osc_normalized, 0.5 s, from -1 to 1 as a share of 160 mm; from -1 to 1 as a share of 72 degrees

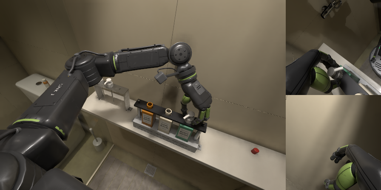R 435 -167 691, 26 5 -96, 95 16 26, 52, tips 15 13 124, 24 81 126, 6 80 125, -10 40 66, -21 39 59. L 419 -4 168, 0 -1 -100, 37 93 -1, 23, tips 15 -28 124, 24 -67 126, 6 -65 125, -10 -43 56, -22 -42 51. Base. Head 25 44. Camera 97 34 539, 66 30 -69, 42 -91 0

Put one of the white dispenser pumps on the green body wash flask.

[0.003, 0.001, -0.001, 0.000, 0.000, 0.000, -0.09, 0.000, 0.000, 0.000, 0.000, 0.000, 0.000, 0.000, 0.000, 0.000, 0.000, 0.000, 0.000, 0.000, 0.000, 0.000, 0.003, -0.005, 0.011, 0.000, 0.000, 0.000, 0.16, 0.002, 0.130, 0.020, 0.005, -0.102, 0.004, 0.000, -0.083, 0.011, 0.001, 0.020, 0.019, -0.002, 0.006, 0.025, 0.000, 0.000, 0.000, 0.000, 0.000]
